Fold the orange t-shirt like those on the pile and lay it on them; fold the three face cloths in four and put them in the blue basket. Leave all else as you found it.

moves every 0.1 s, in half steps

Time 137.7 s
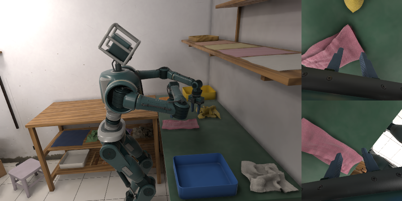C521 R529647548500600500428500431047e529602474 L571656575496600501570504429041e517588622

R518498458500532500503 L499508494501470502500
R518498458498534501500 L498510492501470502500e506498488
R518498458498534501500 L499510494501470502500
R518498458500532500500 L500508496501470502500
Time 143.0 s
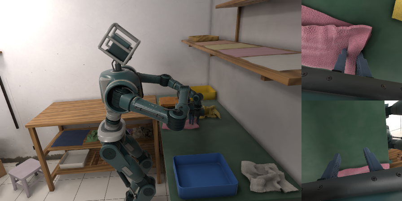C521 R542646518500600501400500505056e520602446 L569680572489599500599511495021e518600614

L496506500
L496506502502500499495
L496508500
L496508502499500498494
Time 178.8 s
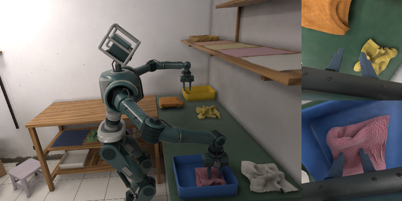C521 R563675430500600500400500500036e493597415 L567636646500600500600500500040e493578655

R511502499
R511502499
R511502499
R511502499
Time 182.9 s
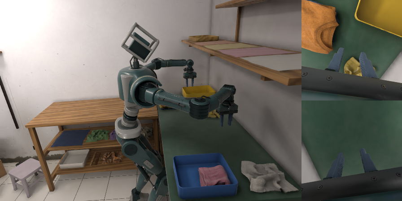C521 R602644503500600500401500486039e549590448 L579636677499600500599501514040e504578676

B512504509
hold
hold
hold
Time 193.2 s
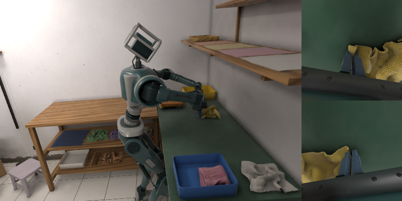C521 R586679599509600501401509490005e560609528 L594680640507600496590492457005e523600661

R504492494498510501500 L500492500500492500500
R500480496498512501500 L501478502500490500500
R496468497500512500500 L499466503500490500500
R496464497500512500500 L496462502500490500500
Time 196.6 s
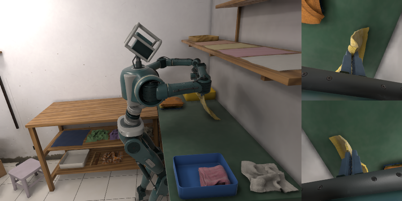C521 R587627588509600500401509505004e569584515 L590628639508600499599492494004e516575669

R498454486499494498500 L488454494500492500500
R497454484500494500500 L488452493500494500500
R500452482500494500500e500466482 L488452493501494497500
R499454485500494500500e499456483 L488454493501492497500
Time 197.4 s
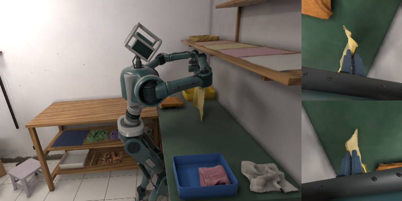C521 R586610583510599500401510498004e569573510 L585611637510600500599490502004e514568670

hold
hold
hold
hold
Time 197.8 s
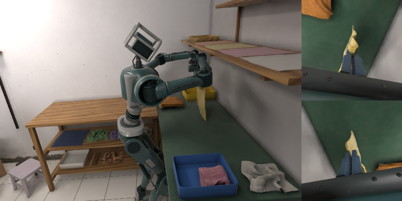C521 R586610583510599500401510498004e569573510 L585611637510600500600490502004e514568670

hold
hold
hold
hold
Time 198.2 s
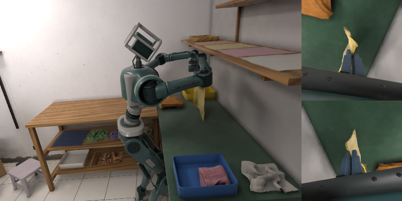C521 R586610583510599500401510498004e569573510 L585611637510600500600490502004e514568670

hold
hold
hold
hold
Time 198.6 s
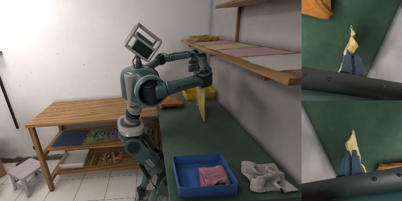C521 R586610583510599500401510498004e569573510 L585611637510600500600490502004e514568670

hold
hold
hold
hold
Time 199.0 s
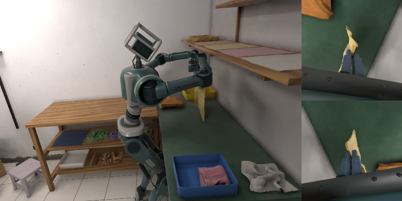C521 R586610583510599500401510498004e569573510 L585611637510600500600490502004e514568670

hold
hold
hold
hold
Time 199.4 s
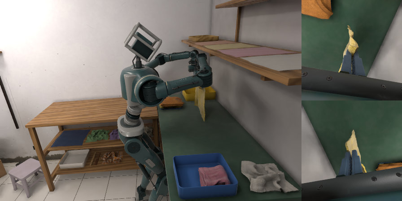C521 R586610583510599500401510498004e569573510 L585611637510600500600490502004e514568670

hold
hold
hold
hold
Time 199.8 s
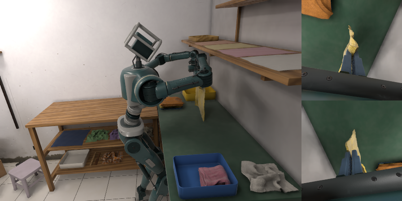C521 R586610583510599500401510498004e569573510 L585611637510600500600490502004e514568670

hold
hold
hold
hold
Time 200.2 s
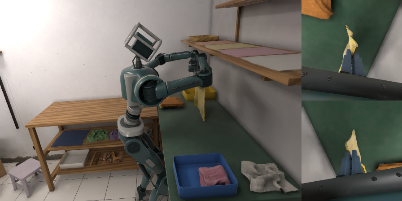C521 R586610583510599500401510498004e569573510 L585611637510600500600490502004e514568670

hold
hold
hold
hold
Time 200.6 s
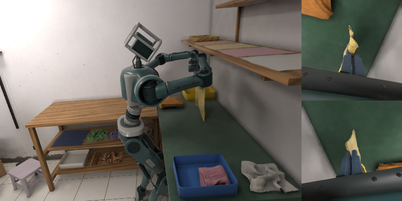C521 R586610583510599500401510498004e569573510 L585611637510600500600490502004e514568670

hold
hold
hold
hold
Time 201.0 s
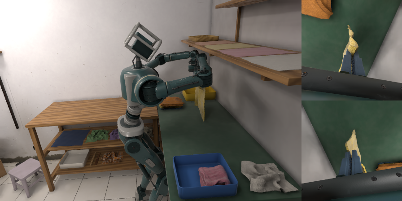C521 R586610583510599500401510498004e569573510 L585611637510600500600490502004e514568670

hold
hold
hold
hold
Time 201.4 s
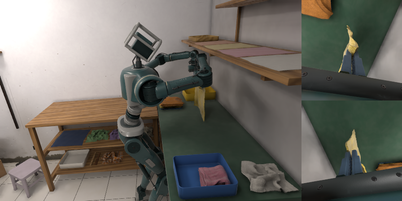C521 R586610583510599500401510498004e569573510 L585611637510600500600490502004e514568670

hold
hold
hold
hold
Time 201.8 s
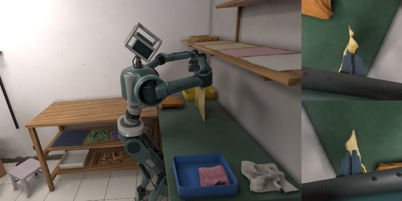C521 R586610583510599500401510498004e569573510 L585611637510600500600490502004e514568670

hold
hold
hold
hold
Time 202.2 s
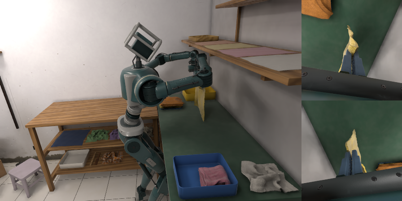C521 R586610583510599500401510498004e569573510 L585611637510600500600490502004e514568670

hold
hold
B498498499
B494493496
B489486492
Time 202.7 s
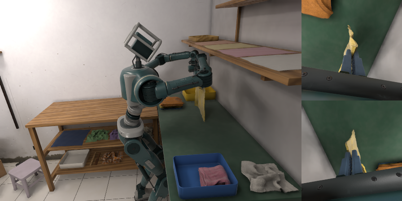C521 R586610581510599500401510499004e568573508 L585612635510600500600490502004e514568668

B484479488
B480474485
B477470483
R499500498 B475467481
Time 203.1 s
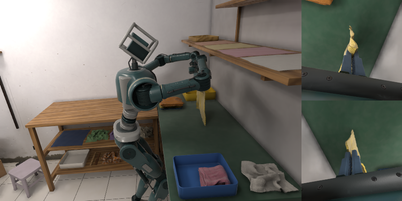C521 R581610564510599500401510503004e560573492 L583611617510600500600490497004e513568654

B474466481
B474467481
B476469482
B478472484
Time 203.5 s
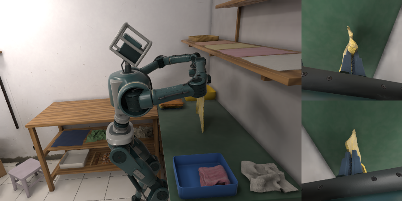C521 R574610540510599499401510509004e549573470 L578611594510600499599490492004e511568634

B482476486
B486482489
B491488493
B496495497
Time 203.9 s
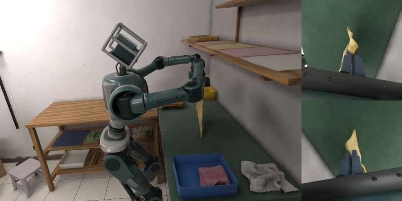C521 R569610527510599499401510512004e541573457 L575611580510600499599490489004e510568623

hold
hold
hold
hold
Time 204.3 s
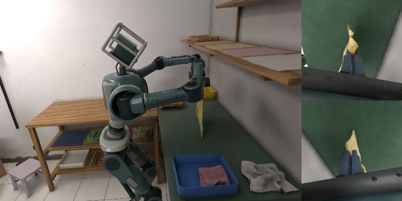C521 R569610527510599499401510512004e541573457 L576611580510600499599490489004e510568623

hold
hold
R502500499
R507498492500498500500 L503502492
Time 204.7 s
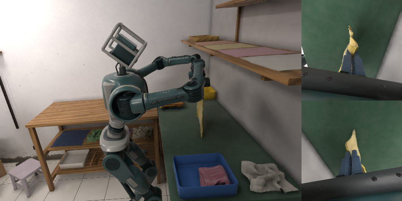C521 R569610527510599499401510512004e541573457 L575611580510600499599490489004e510568623

R514496482500496500500 L508504485500498500500
R522498472500494500500 L515508475500496500500
R529500464500494500500 L518510467500494500500
R534500459500494500500 L519510465500492500500
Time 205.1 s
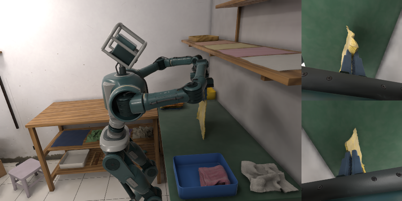C521 R573610522510599499401510509004e541573453 L578613576509600499599491491004e513568619

R534500459500494500500 L519510466499492498500
R532500460500492500500 L519510466499494498500
R533500462500492500500 L519512465500494500500
R533500462500492500500 L520512464500492500500
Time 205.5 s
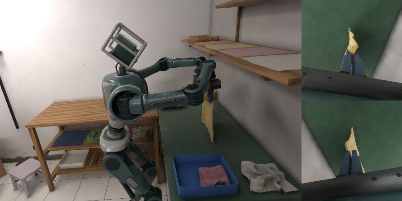C521 R581610512510599500401510503004e541574448 L582615568510600500599490497004e518569612

R530502461500494500500 L519512466499492498500
R524508466500494500500 L513514472499494498500
R514518473 L503518479500494500500
R497528484500498500500 L489528487e502504499
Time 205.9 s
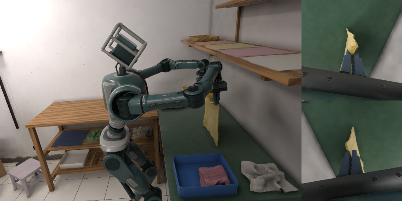C521 R586612505510600500400510499004e540575444 L585618561510600500599490502004e521571607

R481534493 L480534496
R471534500 L472534502
R467532500499500498500 L467534500
R466530498 L465530501
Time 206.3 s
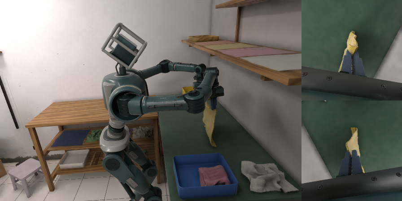C521 R581619504511599500401511498004e540579439 L580626561510599500599490502004e519573611

R464528499 L464528499
R462528500 L464528499499500498500
R462528498 L464528499
R463528498499500498500 L464528499
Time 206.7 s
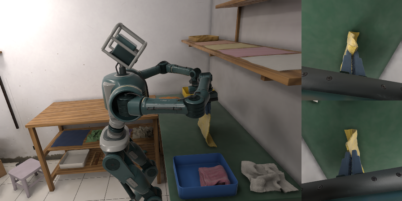C521 R573625504511599500401511498004e539582435 L572632561511599500599489502004e516576617

R464528499 L462528500500498500500
R464528499 L462528500e486500518
R462526500 L464526499e486502518
R462526500 L464526499502500499500
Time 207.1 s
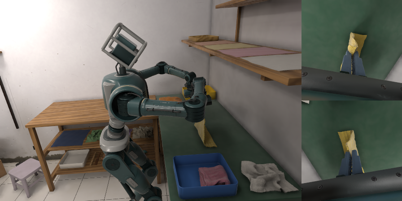C521 R565631504512599500401512498004e538585432 L564638560511599500599489502004e513577620

R462526498 L462526498
R462524498 L460524499
R460522499 L460522499
R460522499 L460522499
